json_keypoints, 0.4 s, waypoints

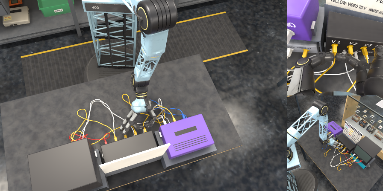R 717 213 88, 78 11 -62, 26 -95 16, 1, tips 0 -14 156, 30 120 161, 0 10 159, -30 120 161. Base. Camera 1095 138 1374, -41 5 -91, 0 100 6
{"arm": {"points": [623.8, 199.8, 162.5, 714.3, 223.2, 86.6, 719.8, 203.2, 90.0], "thumb": [0.0, -14.1, 155.9], "index": [30.3, 120.2, 160.8], "middle": [0.0, 10.2, 159.3], "ring": [-30.3, 120.0, 160.9]}, "base": [0.0, 0.0, 0.000]}

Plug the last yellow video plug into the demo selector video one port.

{"arm": {"points": [623.1, 198.9, 163.6, 714.1, 221.7, 88.2, 719.3, 202.6, 91.4], "thumb": [0.0, -9.1, 154.9], "index": [30.3, 107.9, 169.2], "middle": [0.0, -0.4, 154.8], "ring": [-30.3, 109.6, 168.8]}, "base": [0.2, 0.0, 0.000]}
